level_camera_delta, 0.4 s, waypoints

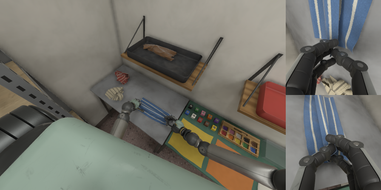R 195 775 321, -45 48 75, 64 -42 65, 0, tips 0 -5 145, 23 -6 143, 0 11 150, -23 -6 144. L -50 782 462, 22 78 59, -51 60 -61, 0, tips 0 5 145, 23 1 145, 0 -12 149, -23 0 145. Base. Head 23 54. Camera 830, 0 81 58, 100 0 0

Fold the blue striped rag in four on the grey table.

R496507492498500499500t500512494i500500501m500484493r500500500 L497509494497503498500t500490495i500501500m500511496r500500499 B500500500 E499500
